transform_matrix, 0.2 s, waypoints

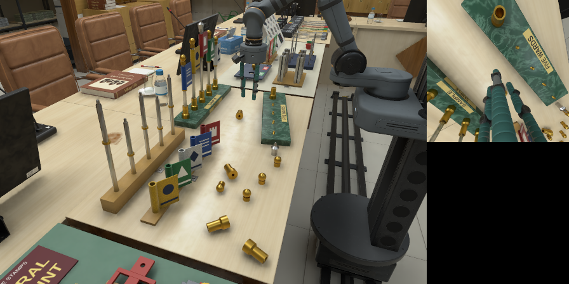R 554 83 80, -1 -1 -100, -98 -21 1, 42. Base. Camera 305 1204 535, 29 -81 -52, -94 -35 0
matrix: 0.209 -0.978 -0.010 0.554 -0.978 -0.209 -0.008 0.083 0.006 0.012 -1.000 0.080; gripper: 0.042
base: 0.000 0.000 0.000

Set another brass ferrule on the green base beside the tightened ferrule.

matrix: 0.506 -0.863 0.000 0.570 -0.863 -0.506 -0.007 0.110 0.006 0.004 -1.000 0.075
